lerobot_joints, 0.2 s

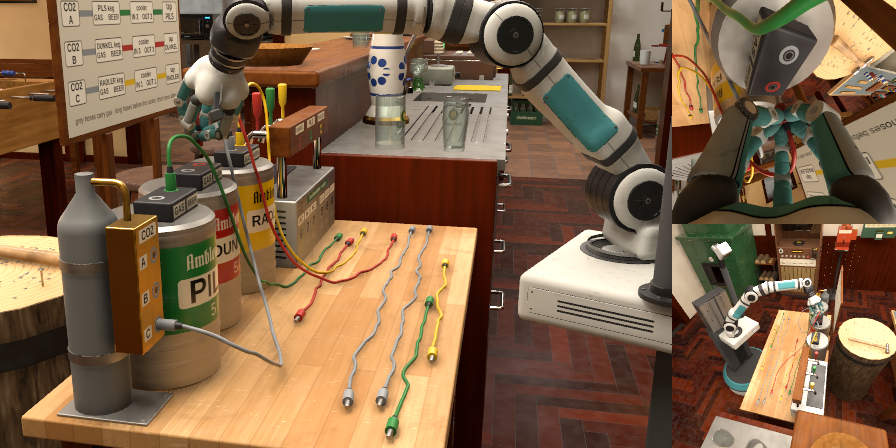R joints -43 35 55 -33 71 59, 681 398 341, 59 -16 -79, 78 -13 61, 9, tips 0 -13 142, 13 -5 145, 9 11 144, -9 7 143, -11 -5 143. Torso joints 513. Base. Camera -281 1355 547, 56 -79 -27, -82 -58 0
{"j1.pos": -42.6, "j2.pos": 35.5, "j3.pos": 54.7, "j4.pos": -33.0, "j5.pos": 70.7, "j6.pos": 58.9, "grip.pos": 6, "thumb_x.pos": 0.0, "thumb_y.pos": -13.2, "thumb_z.pos": 142.2, "index_x.pos": 12.8, "index_y.pos": -5.4, "index_z.pos": 144.6, "middle_x.pos": 8.5, "middle_y.pos": 10.6, "middle_z.pos": 144.0, "ring_x.pos": -9.3, "ring_y.pos": 6.5, "ring_z.pos": 142.8, "little_x.pos": -10.6, "little_y.pos": -5.3, "little_z.pos": 143.2, "t1.pos": 512.6, "forward.pos": 0.0, "left.pos": 0.0, "turn_left.pos": 0.0}

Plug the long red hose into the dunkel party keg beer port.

{"j1.pos": -42.7, "j2.pos": 35.5, "j3.pos": 54.6, "j4.pos": -33.0, "j5.pos": 70.8, "j6.pos": 58.8, "grip.pos": 0, "thumb_x.pos": 0.0, "thumb_y.pos": -7.7, "thumb_z.pos": 138.9, "index_x.pos": -2.9, "index_y.pos": 1.1, "index_z.pos": 134.0, "middle_x.pos": -1.4, "middle_y.pos": -2.0, "middle_z.pos": 134.4, "ring_x.pos": 1.8, "ring_y.pos": -2.0, "ring_z.pos": 134.5, "little_x.pos": 1.5, "little_y.pos": 1.2, "little_z.pos": 134.7, "t1.pos": 512.7, "forward.pos": 0.0, "left.pos": -0.1, "turn_left.pos": 0.0}
